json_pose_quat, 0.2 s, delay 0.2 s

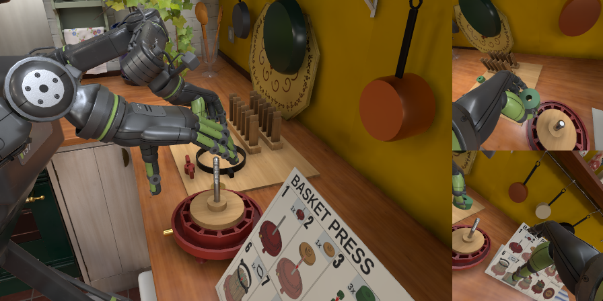R 478 -281 1223, 31 11 -94, 89 32 33, 96, tips 15 -12 123, 21 106 124, 4 106 125, -13 107 122, -28 104 102. L 516 -17 1141, 34 -24 -91, -57 -82 0, 27, tips 15 -17 124, 14 -74 125, 7 -45 62, -10 -42 56, -22 -42 51. Base. Camera 519 -701 1502, 2 86 -51, 100 -3 -1
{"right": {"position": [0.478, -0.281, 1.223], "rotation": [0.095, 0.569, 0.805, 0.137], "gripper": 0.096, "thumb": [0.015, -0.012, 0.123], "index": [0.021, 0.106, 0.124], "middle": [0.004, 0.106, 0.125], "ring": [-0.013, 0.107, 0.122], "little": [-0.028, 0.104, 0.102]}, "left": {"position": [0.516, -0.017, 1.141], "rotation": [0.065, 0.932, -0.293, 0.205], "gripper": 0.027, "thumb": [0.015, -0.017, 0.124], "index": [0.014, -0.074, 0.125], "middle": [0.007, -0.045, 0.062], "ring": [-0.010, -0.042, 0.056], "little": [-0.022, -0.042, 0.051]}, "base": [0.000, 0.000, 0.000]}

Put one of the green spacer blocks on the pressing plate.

{"left": {"position": [0.513, -0.096, 1.162], "rotation": [0.074, 0.917, -0.334, 0.205], "gripper": 0.012, "thumb": [0.016, -0.039, 0.120], "index": [0.017, -0.052, 0.120], "little": [-0.021, -0.041, 0.051]}}
